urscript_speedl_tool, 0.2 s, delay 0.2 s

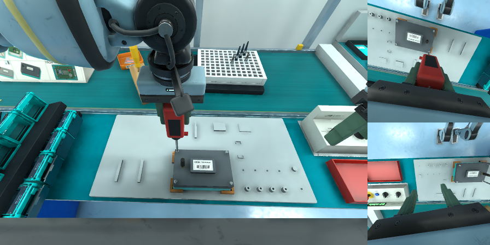R 294 239 147, 0 100 1, -99 1 -17, 59. L -20 289 220, 0 100 -1, -100 0 2, 42. Base. Head 0 54. Camera 517, 0 81 58, 100 0 0

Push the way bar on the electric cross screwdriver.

speedl(in_tool([0.000, 0.000, 0.000, 0.00, 0.00, 0.00]), a=5) # right
rq_move(117) # right
speedl(in_tool([0.000, 0.000, 0.000, 0.00, 0.00, 0.00]), a=5) # left
rq_move(180) # left
set_base([0.000, 0.000, 0.00])
set_head([0.00, 0.00])
